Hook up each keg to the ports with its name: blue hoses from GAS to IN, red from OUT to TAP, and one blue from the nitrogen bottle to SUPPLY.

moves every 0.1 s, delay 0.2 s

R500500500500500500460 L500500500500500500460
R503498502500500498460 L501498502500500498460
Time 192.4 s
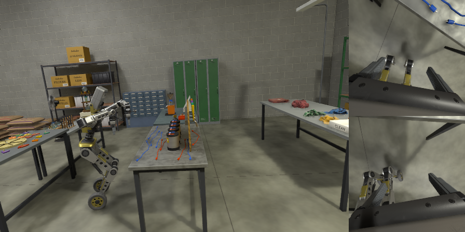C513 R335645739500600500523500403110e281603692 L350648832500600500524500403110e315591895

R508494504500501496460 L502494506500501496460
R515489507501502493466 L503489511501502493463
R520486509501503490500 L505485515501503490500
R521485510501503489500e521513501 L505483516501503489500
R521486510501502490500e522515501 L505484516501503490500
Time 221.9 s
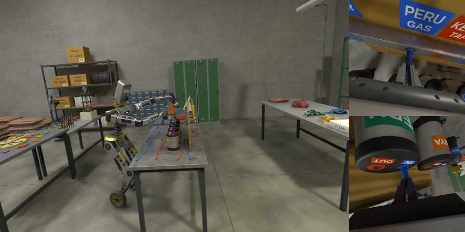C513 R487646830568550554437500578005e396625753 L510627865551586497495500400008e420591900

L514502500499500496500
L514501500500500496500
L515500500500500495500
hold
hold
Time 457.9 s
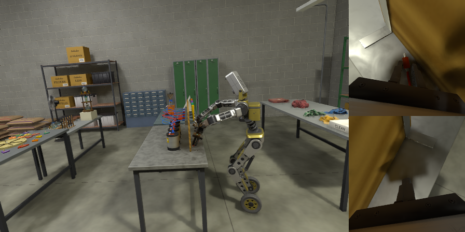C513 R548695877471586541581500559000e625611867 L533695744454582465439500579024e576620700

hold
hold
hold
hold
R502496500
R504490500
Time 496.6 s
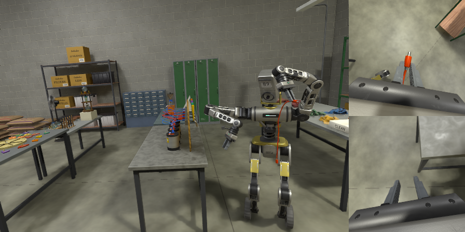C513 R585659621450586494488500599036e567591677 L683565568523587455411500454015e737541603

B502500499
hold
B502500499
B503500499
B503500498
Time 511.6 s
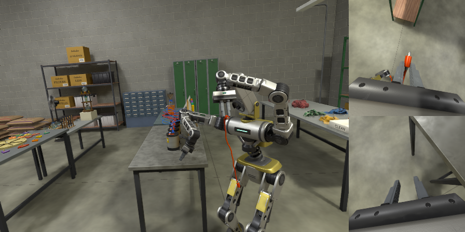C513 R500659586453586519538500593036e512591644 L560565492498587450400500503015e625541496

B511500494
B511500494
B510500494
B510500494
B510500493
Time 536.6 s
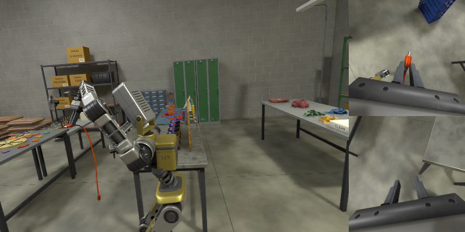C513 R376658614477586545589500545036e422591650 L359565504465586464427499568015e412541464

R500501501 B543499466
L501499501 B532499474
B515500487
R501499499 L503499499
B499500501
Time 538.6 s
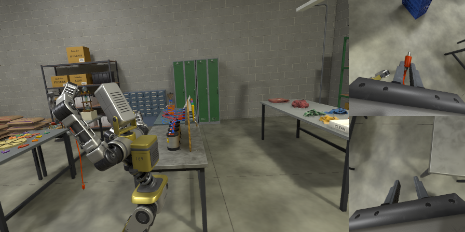C513 R361659633486586548596500529036e413591660 L325565527460587470440500580015e369541479

B511500492
B510500492
B510500492
B509500492
B509500493
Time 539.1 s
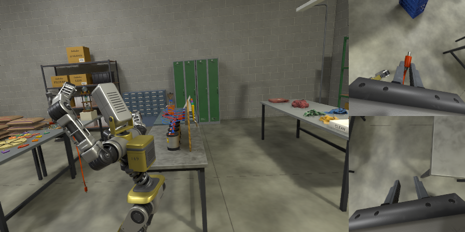C513 R359659636487586549597500526036e412591662 L320565532459587471443500582015e362541482

B509500493
B508500494
B507500494
B506500495
B505500496
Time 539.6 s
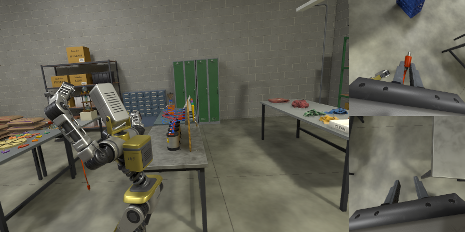C513 R357659639488586549597500523036e411591663 L315565536458587472445500583015e357541485

B505500496
B504500497
B503500498
hold
hold
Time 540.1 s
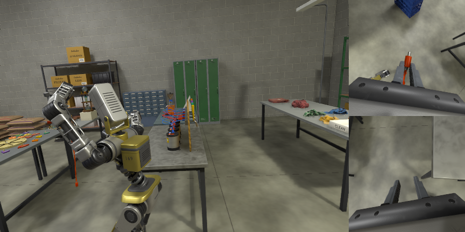C513 R356659641489586549598500522036e410591664 L313565538458587473446500584015e353541487

B500500499
hold
B501500499
hold
B502500499
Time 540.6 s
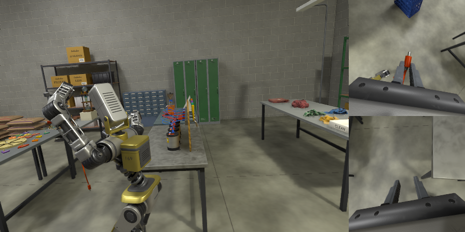C513 R356659641489586549598500521036e410591664 L313565538458587473446500584015e353541487

B502500498
B503500498
B503500498
B503500498
B503500497
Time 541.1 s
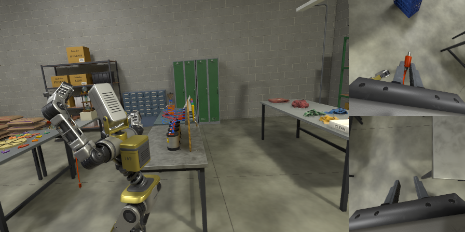C513 R356659642489586549598500521036e410591664 L312565539458587473447500585015e351541488

B503500497
B504500497
B504500497
B504500497
B504500496
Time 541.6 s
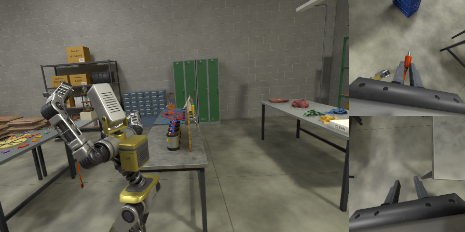C513 R355659643490586549598500520036e409591665 L309565541457587474448500585015e349541489

B505500496
B505500496
B505500496
B505500496
B505500496
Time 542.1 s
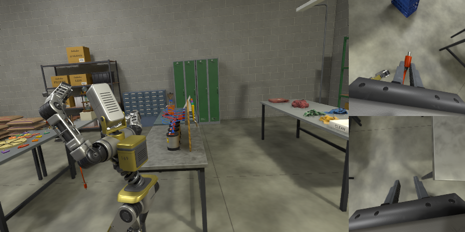C513 R354659645491586549598500518036e409591666 L307565544457587474449500586015e345541491

B505500496
B505500496
B506500496
B506500495
B505500495
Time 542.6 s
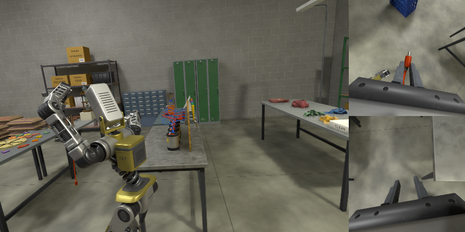C513 R353659647492586550599500517036e408591667 L305565546457587475450500587015e342541493

B505500496
B505500496
B505500496
B505500496
B505500496
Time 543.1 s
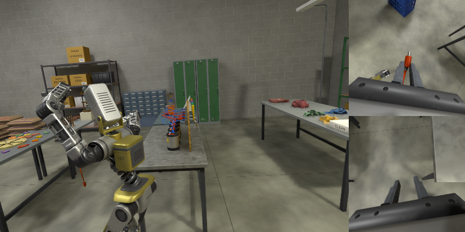C513 R352659649492586550599500515036e408591668 L302565549456587476452500588015e339541495

B505500496
B504500496
B504500497
B504500497
B504500497
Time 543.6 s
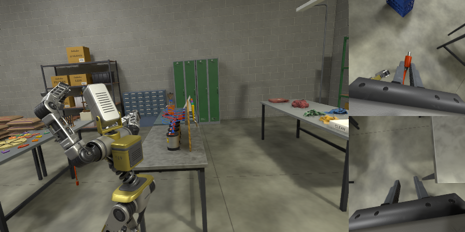C513 R351659650493586550599500514036e407591669 L300565552456587477453500588015e336541497

B504500497
B503500497
B503500498
B503500498
hold
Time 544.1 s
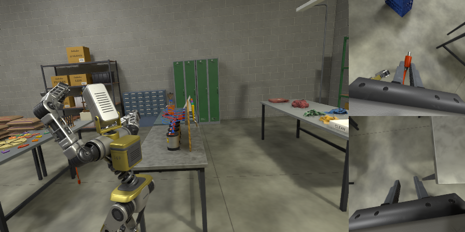C513 R351659652494586550599500513036e407591670 L298565553456587477454500589015e334541499

B502500498
hold
hold
B501500499
hold
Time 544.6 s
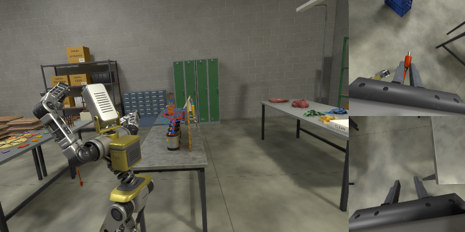C513 R350659652494586550599500512036e406591670 L297565554455587477454500589015e332541500

B502500499
B510500492
B524499480
B538499469
R499501502 L497501503 B545499465
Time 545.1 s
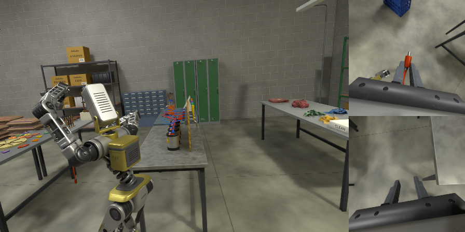C513 R350659656495586550600500509036e406591672 L294565559454586479457499590015e326541504

B542499467
L501500500 B530499475
B514500488
R501499499
B499500501
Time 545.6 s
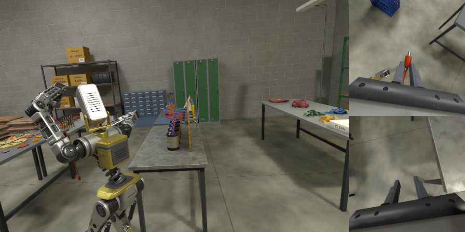C513 R344659669501587550600500499036e403591679 L278565580453587483467501594015e306541520

L500499499 B501499499
B503500497
B504500496
B506500496
B507500495
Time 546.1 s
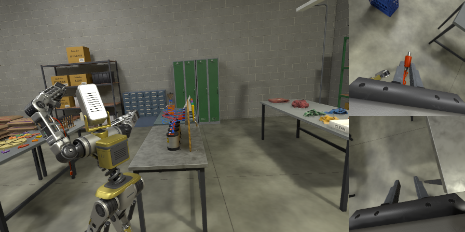C513 R345659670501587550600500498036e403591679 L278565580453587483467500594015e306541520

B507500494
B508500494
B509500493
B509500493
B509500492
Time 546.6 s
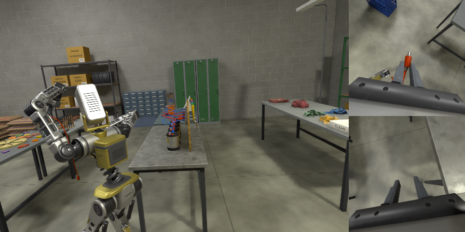C513 R344659673502586550600500496036e402591681 L275565584452587485469500595015e301541525

B510500492
B510500492
B510500492
B510500491
B511500491
